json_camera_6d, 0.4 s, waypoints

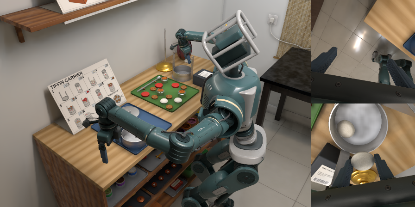R 230 -308 2047, 29 74 60, -26 -55 80, 48. L -176 186 1156, 2 82 57, 30 -55 78, 110. Base. Camera 1050, -3 -82 -57
{"right": {"position": [0.230, -0.308, 2.047], "rotation": [-0.919, 0.393, -0.034, -0.263, -0.545, 0.796], "gripper": 0.048}, "left": {"position": [-0.176, 0.186, 1.156], "rotation": [-0.952, -0.159, 0.260, 0.304, -0.546, 0.781], "gripper": 0.110}, "base": [0.000, 0.000, 0.000]}

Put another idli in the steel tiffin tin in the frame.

{"right": {"position": [0.232, -0.251, 2.087], "rotation": [-0.919, 0.393, -0.035, -0.263, -0.545, 0.796], "gripper": 0.046}, "left": {"position": [-0.176, 0.186, 1.156], "rotation": [-0.952, -0.159, 0.260, 0.304, -0.545, 0.781], "gripper": 0.110}, "base": [0.000, 0.000, 0.000]}
